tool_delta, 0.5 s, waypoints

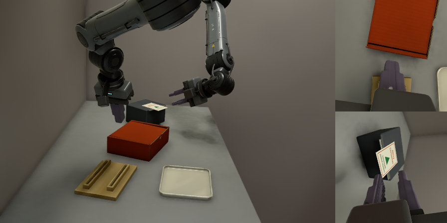R 49 346 1255, -71 45 54, -36 -89 27, 24. L -120 333 968, 13 91 40, 95 0 -31, 0. Base. Camera 475, 2 30 95, 100 -6 0

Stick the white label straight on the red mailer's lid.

R501494499542508495500 L500500500500500500500 B500500500
